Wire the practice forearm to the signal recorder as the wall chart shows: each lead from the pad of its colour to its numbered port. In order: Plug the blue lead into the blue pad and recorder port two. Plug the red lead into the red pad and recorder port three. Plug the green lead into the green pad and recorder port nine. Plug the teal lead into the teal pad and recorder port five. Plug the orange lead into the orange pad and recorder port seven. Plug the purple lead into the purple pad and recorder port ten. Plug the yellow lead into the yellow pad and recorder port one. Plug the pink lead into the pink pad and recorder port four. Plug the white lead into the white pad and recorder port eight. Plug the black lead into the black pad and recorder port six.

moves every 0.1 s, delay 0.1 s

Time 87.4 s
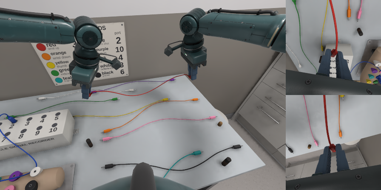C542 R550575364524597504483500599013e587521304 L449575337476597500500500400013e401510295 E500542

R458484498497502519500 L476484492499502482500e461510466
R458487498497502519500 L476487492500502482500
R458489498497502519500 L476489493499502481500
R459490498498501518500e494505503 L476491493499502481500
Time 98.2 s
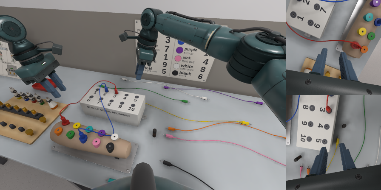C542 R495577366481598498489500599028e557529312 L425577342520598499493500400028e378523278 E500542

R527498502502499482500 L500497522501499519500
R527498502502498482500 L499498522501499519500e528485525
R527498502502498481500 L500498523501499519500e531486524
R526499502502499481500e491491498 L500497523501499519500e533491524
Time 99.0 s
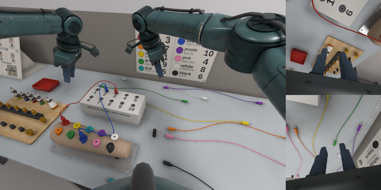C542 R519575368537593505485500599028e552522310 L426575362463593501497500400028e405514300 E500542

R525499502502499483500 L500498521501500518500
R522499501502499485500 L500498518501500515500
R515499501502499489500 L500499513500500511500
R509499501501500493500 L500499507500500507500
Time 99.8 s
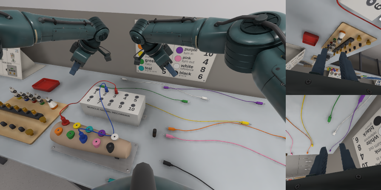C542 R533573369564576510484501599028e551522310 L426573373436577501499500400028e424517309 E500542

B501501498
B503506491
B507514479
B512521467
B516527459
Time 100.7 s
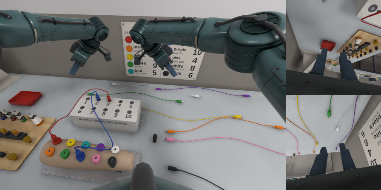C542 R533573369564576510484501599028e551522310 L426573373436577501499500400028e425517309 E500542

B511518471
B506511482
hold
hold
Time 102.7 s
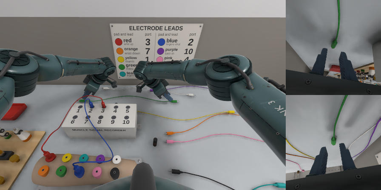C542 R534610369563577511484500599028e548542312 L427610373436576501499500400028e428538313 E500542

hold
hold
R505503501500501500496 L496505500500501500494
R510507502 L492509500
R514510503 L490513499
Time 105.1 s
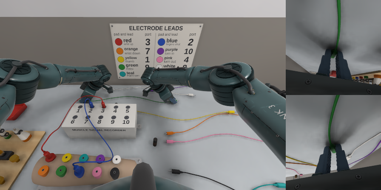C542 R541616370563577510484500599013e553546312 L420618373436577501498500400013e426544312 E500542

R497476500500500502500e505480501 L508472501500500498500
R497479500499500506500 L513466502500500494500
R498485500498500509500 L519463504500500491500
R499493501498500513500 L526462505500500487500
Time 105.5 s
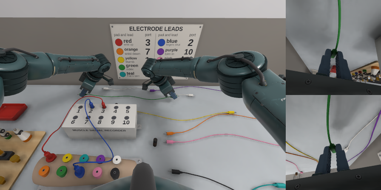C542 R540608370559581509484500599013e555540312 L425605374441581501498500400013e424537312 E500542

R500498500497499516500 L530461506500500484500
R500497500497499517500 L531461505499501483500
R499493499497500517500 L528463502499501483500
R497482497497499516500 L522468495499501484500e490483493
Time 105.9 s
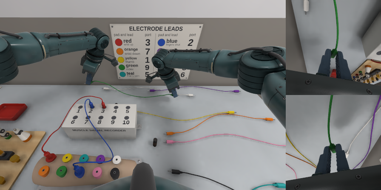C542 R540606370538592506483500599013e566537312 L438588376462592501496500400013e422529311 E500542

R496471494498499516500 L515474488499500484500e480484489
R494460491498499516500 L508480480499500484500
R493453490497499516500e524480491 L503484475499500484500
R492451490496499515500e518479491 L501487473499501484500
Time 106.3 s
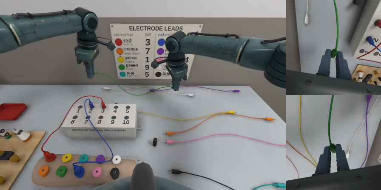C542 R537592367514599503481499598013e578532309 L444577369485599501495500400013e414522307 E500542

R492452489496500515500 L501487472499501484500
R492459488497499516500 L501487471499500484500
R493467488497499516500 L501488471499500483500
R492476488496499517500 L501488470498501482500
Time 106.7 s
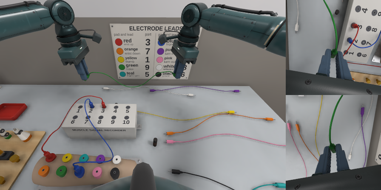C542 R534573362491600499480499598013e586525305 L444571357509600500495501400013e397522298 E500542

R491484487496499518500 L501489468498501482500
R491488487496499518500 L502490468498501482500e471508471
R492489487496499517500 L502490468498501482500
R492489487496499517500 L501489468498501481500
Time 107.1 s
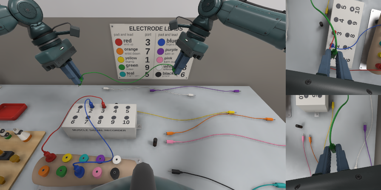C542 R530565356465593493479500598013e594527301 L445566343536593498493500400013e383526286 E500542

R491489487496499518500e516510491 L501490468498501481500
R491489487495499518500 L502489468498501482500
R492489487495499517500 L502489468498501482500
R492490488496499517500 L502489470498501483500
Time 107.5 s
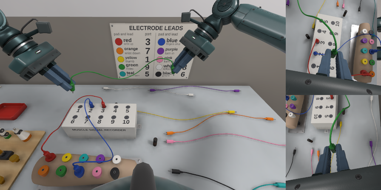C542 R526560350442580486477500597013e601531298 L445560329560580495492500400013e373531272 E500542

R493491489497499515500 L501491473498501484500
R495493492497499511500 L501493480498501488500
R496495495498500507500 L500495487499500492500
R498498498499500504500 L500498494
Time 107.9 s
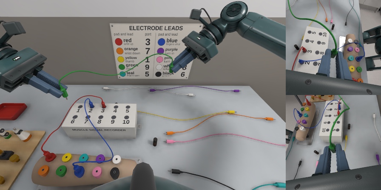C542 R523556346427566482476500597013e605537295 L445557318575566492490500400013e368536260 E500542

hold
L500500500500501500500
hold
hold
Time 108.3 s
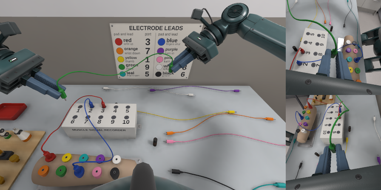C542 R523556346426564481476500597013e606538294 L445556317576564492490500401013e367536258 E500542

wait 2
B499500501
B494500511
R500500499 B486501528
B477501544
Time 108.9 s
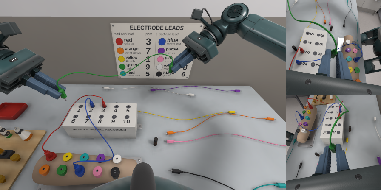C542 R523556346426564481476500597013e606538294 L445556317576564492490499401013e367536258 E500542

B471501555
B469501559
B472502554
B479501541
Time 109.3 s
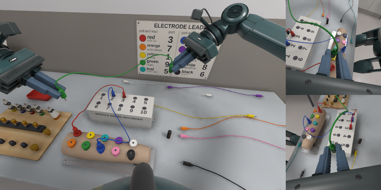C542 R523556345426564481476500597013e606538295 L445556317576564492490500400013e367536258 E500542

B488501524
hold
hold
hold
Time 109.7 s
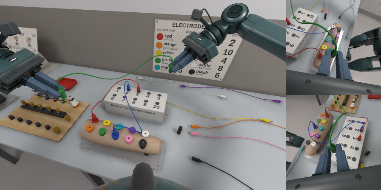C542 R523556345426564482476500597013e606538295 L445556317576564492490500400013e367536258 E500542

hold
hold
hold
hold
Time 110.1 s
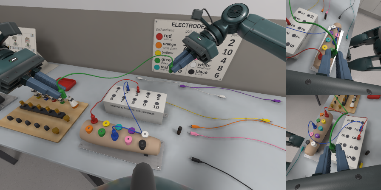C542 R523556345426564481476500597013e606538294 L445556317576564492490500401013e367536258 E500542

hold
hold
R496505501 L504504499
R490511503 L509509497
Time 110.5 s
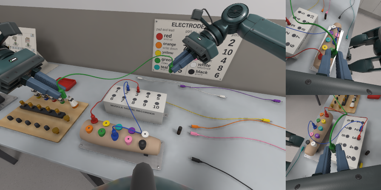C542 R523556346426564481476500597013e606538294 L445557317576564492490500400013e367536258 E500542

R482519505 L516517495
R475526507 L523523494
R471531508 L527527493
R470534507500499500500 L527528492
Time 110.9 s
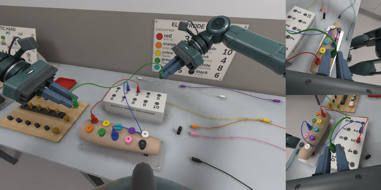C542 R514566348426564481476500597013e602541298 L454565315576564492490500401013e368537259 E500542

R474533507e481513510 L523528492500499500500
R479531506e485511507 L518527494
R488528503e491510504 L512526496
R494525501 L506524499
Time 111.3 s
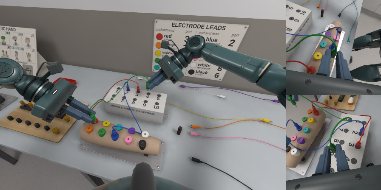C542 R503580351426564480474500597013e593547303 L463577312576564492490499400013e369540263 E500542

R498517501 L502517500
R499511500 L500511500
R500505500
hold
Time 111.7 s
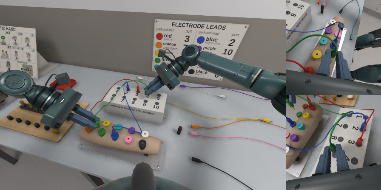C542 R502587351426564481475500597013e592551303 L464584312576564492491499400013e369542264 E500542

hold
L500500500
R500501499 L500501500
R499506498 L501504502
R499512496 L502508504
R499512497 L501509503
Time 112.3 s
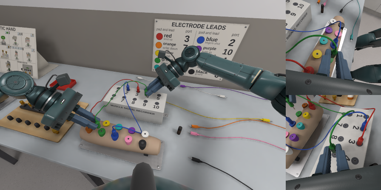C542 R502588351426564481475500597013e592552303 L464585312576564493491500400013e369542264 E500542

R500509499 L500507501
R500506500 L500506500
R500506500 L500506500
R500505500 L500505500
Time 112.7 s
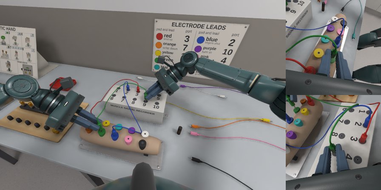C542 R502592350426564481475500597013e592554302 L464588313576564493491500400013e370543265 E500542

R500505500 L500505500
hold
hold
hold
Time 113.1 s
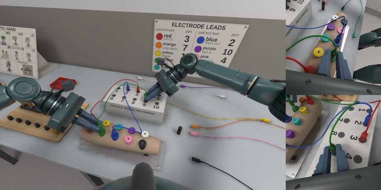C542 R502594350425564481475500597013e592555302 L464590313576564493491500400013e370544265 E500542

R500507499 L500506500
R500512499 L500510500e500500501
R500515499 L500512500e501498503
R500517499 L500513500e501502502
L500512500e501504502
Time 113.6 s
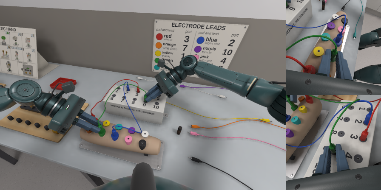C542 R502596350425563481475499597013e592557302 L464592314577564493491500400013e370544266 E500542

L500508500e500501501
R500508499 L500506500
R500505499 L500503500
R500502499 L500501500
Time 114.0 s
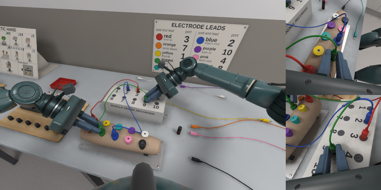C542 R502596350424563481475499597013e592557302 L464592314577563493491500400013e370544266 E500542

R500500499 L500499500500500501500
R500499500
hold
hold
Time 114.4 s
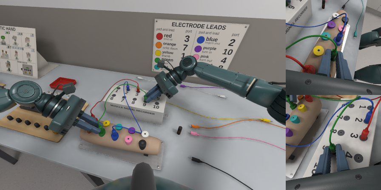C542 R502596350426564481475500597013e592556302 L464592313576564493491500400013e370544265 E500542

hold
R500499499500500500510 L500499500500500500510
R500499499500500500507 L500499500500500500507
R501500500
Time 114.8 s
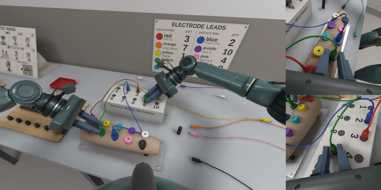C542 R502596350426564481475500597020e591556302 L464592313576564493491500400022e370544265 E500542

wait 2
R500501500 L500501500
hold
R501498501 L498498500
R503494501e503493500 L496494500
R507484502 L493486500
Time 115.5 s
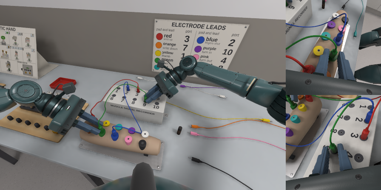C542 R502596350426564480475500597020e592556302 L464592313576564493491500400020e370543265 E500542

R510475502 L491479501
R509468502501500499500 L493476500500500502500
R509467502501499496508 L497476499500499504508
R512474501502499492500 L501482496500497508500
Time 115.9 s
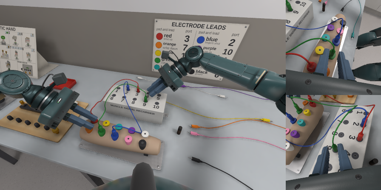C542 R506586351426565481475500597020e594551302 L461583313576565493491500400020e369541262 E500542

R516484501503498488500 L505490494501495513500
R519493501504498485500e500475502 L508495493501494516500
R520497502505498483500 L508498493500493517500
R522498502505498483500 L508499492500493518500e512482523
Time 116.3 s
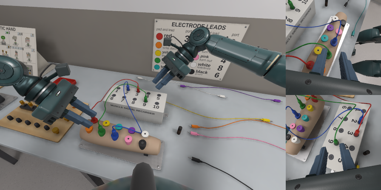C542 R513578351439577483473500596028e595541302 L463578311563577499498500400028e369538265 E500542

R522498501505497483500 L508499492499493518500e515481527
R522498501505497483500 L508498492499493518500e519481530
R521498501505498483500 L508498491498493518500
R521499501506498483500 L508498492498493518500
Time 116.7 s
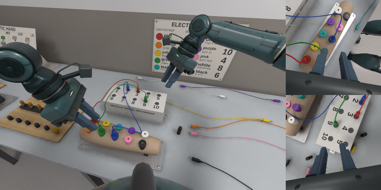C542 R523577352462592488469500595028e594533302 L466577307540592504508500400028e376530276 E500542

R521499502506497483500 L508498492497493518500
R521498502506497483500 L508498492497493518500
R521498501506498483500 L508498492496493518500
R522499501506498483500 L508498492496493517500
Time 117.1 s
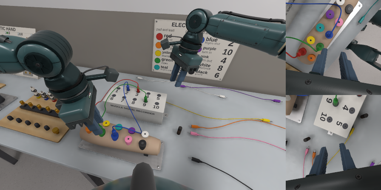C542 R532576353487599495466500594028e593527302 L470576304513599503519500402028e389520290 E500542

R522499501506498483500e498486498 L508498492496493517500e541478521
R521498502507498484500e499487497 L508498491495493517500
R521498501507497483500e498489498 L509498491494493517500
R522498501507497483500e498490498 L509498492494493517500
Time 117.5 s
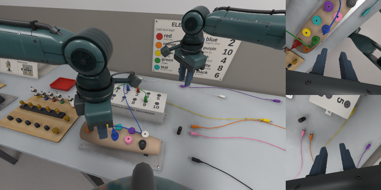C542 R542575353512599505463500593028e593521301 L474575300487599496530500405028e407511300 E500542

R521498502507498484500e499491498 L508498492494493516500
R521499502507498484500e499492498 L508498491493493516500
R522499501507498483500 L509498491492493516500
R522499501507498484500 L509498492492493516500
